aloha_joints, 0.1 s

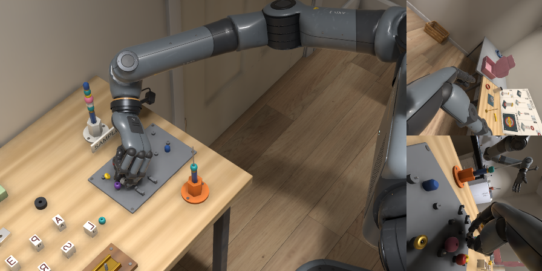R joints 67 29 -59 59 130 -72 -127, 615 50 31, 24 60 -77, -80 57 18, 2, tips 16 33 124, 25 60 125, 6 44 72, -13 40 64. L joints -33 27 98 137 -97 88 -85, 246 505 342, 95 -18 -27, -7 -92 39, 96, tips 17 13 122, 29 -106 123, 6 -107 125, -18 -107 121. Torso joints 532. Base. Camera 227 724 1099, 19 -60 -77, -95 -30 0
[-0.585, 0.473, 1.711, 2.396, -1.695, 1.537, -1.485, 1.00, 0.017, 0.013, 0.122, 0.029, -0.106, 0.123, 0.006, -0.107, 0.125, -0.018, -0.107, 0.121, 1.176, 0.514, -1.037, 1.037, 2.272, -1.252, -2.217, 0.02, 0.016, 0.033, 0.124, 0.025, 0.060, 0.125, 0.006, 0.044, 0.072, -0.013, 0.040, 0.064, 0.532, 0.000, 0.000, 0.000]

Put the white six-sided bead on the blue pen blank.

[-0.585, 0.473, 1.710, 2.395, -1.696, 1.537, -1.485, 1.00, 0.017, 0.013, 0.122, 0.029, -0.106, 0.124, 0.006, -0.107, 0.125, -0.018, -0.107, 0.121, 1.207, 0.534, -1.030, 1.069, 2.267, -1.271, -2.164, 0.01, 0.017, 0.036, 0.123, 0.025, 0.056, 0.123, 0.006, 0.044, 0.070, -0.013, 0.040, 0.062, 0.532, 0.000, 0.000, 0.000]
